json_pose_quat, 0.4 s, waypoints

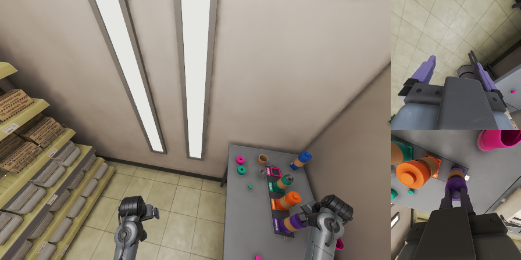R 242 -546 1015, 0 0 -100, -99 -12 0, 23. L 433 166 1009, 0 0 -100, 0 -100 0, 94. Base. Head -15 48. Camera 236 -20 1798, 64 -17 -75, -25 -97 0
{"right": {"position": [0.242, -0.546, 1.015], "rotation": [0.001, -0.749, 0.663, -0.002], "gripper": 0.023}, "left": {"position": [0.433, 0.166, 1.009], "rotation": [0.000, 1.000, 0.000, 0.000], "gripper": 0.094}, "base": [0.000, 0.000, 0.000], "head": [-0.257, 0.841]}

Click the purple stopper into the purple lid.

{"right": {"position": [0.241, -0.544, 1.000], "rotation": [-0.001, -0.746, 0.666, 0.001], "gripper": 0.014}, "left": {"position": [0.432, 0.167, 1.009]}}
